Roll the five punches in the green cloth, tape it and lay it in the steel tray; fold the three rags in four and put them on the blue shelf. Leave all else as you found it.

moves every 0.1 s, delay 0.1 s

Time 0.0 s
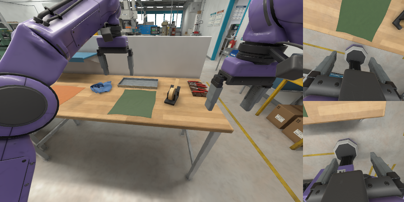C536 R554545306500600500600500499094e609528255 L466538352500600500600500499094e445524281 E501536

hold
R500498500 L500498500
R500494500e500494500 L500494500e500494500
R500488500e500488500 L500488500e500487500
R500480500e501480500 L500480500e499478499
R500474499e500474500 L500473500e501475501
R500467500e498469499 L500466500e504475504
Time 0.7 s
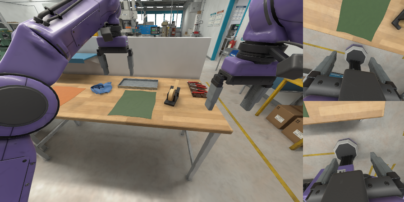C536 R554545306500600500600500499094e609527255 L466538352500600500600500498094e445522281 E501536

R500464500e497467498 L500464500e506476505
R500466500e498467499 L500466500e504475504
R500469500e499469499 L500469500e502473502
R500470500e500470500 L500470500e501472501
R500470500e500470500 L500470500e501471501
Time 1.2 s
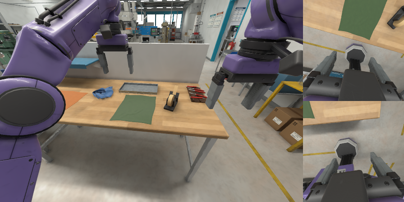C536 R554544306500600500600500499094e609526254 L466536352500600500600500499094e446524283 E501536

R500469499e500470500 L500470500e501471501
R499470499e500470500 L500470500e501471501
R499470500e500470500 L500470500e501471501
R500470500e500470500 L500470500e500471500
R500471500e500471500 L500471500e499470499
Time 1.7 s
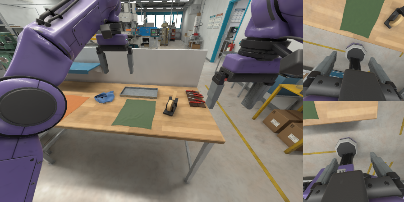C536 R554543306500600500600500499094e608526254 L466536352500600500600500498094e446524283 E501536

R500471500e500471500 L500471500e500471500
R500471500e500471500 L500471500e500471500
R500471500e500471500 L499471500e500471500
R500472500e500472500 L499471500e499471500
R500473500e501473501 L500473500e498469498
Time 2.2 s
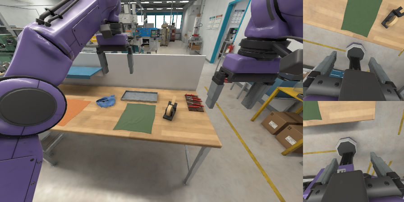C536 R554543306500600500600500499094e608526254 L466536352500600500600500498094e446524283 E501536

R500477500e504475502 L500477500e494465495
R500483500e504481502 L500483500e494470494
hold
hold
hold
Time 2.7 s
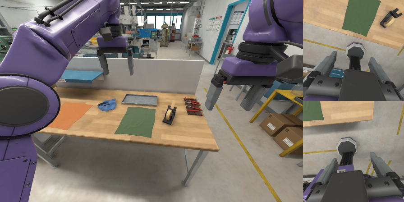C536 R554545306500600500600500499094e610528255 L466538352500600500600500499094e445524282 E501536

R500499500 L500499500
hold
hold
B500500501
B503500508
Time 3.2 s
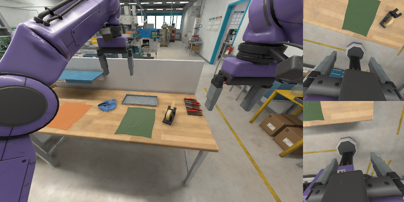C536 R554545306500600500600500499094e610528255 L466538352500600500600500498094e445524282 E501536

B509500519
L498500501 B516500533
R497501504 B521501545
B526501557
R497500502 L497501501 B530502565
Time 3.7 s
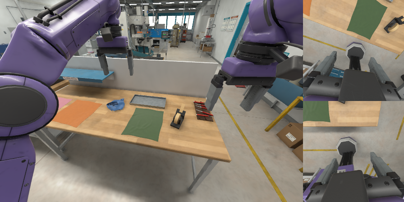C536 R554546306500600500600500499094e609528255 L466538351500600500600500498094e444523281 E501536

B533502571
L498500500 B535502575
L498500500 B536503577
R499500501 B535503578
B534503574
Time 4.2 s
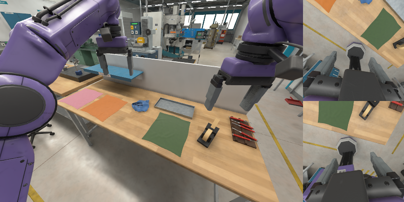C536 R554546306500600500600500499094e609528255 L466538351500600500600500498094e444523281 E501536

B532502567
L500499498 B529502560
R501499498 B524501551
B519501541
R501499497 L502499498 B513501529
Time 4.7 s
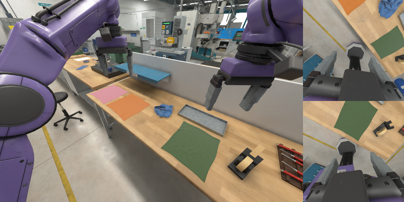C536 R554545306500600500600500499094e609528255 L466538351500600500600500498094e444523280 E501536

B507501516
R502499497 L502499498 B504501502
B505500489
B509500477
R502501501 L502500502 B513500464
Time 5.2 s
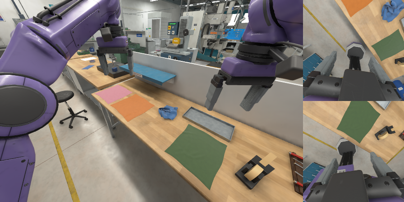C536 R554545306500600501600500499094e610528256 L466537352500600500600500498094e445523282 E501536

L502501503 B518500453
B522499443
B526499434
R502500499 L503500500 B529498427
B531498421
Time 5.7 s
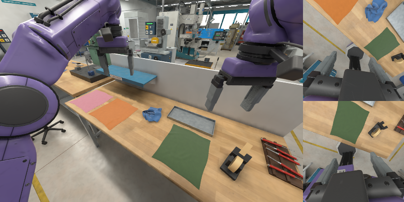C536 R554545306500600500600500499094e609528256 L467538352500600500600500498094e443524278 E501536

B532498418
B532498418
B532498418
B531498420
B529498425
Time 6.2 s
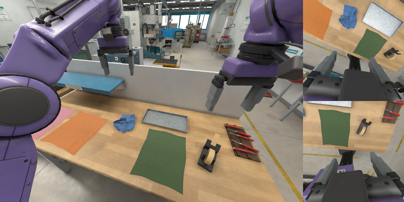C536 R554545305500600500600500499094e610528254 L467538352500600500600500498094e445524281 E501536

B526498432
B523498441
B519499452
R499499499 B515499464
L498499498 B510499476
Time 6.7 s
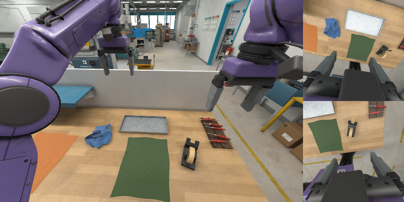C536 R554545305500600500600500499094e609528254 L467538352500600500600500498094e445524281 E501536

B505499488
R498499499 L497499498
L497499498
hold
hold
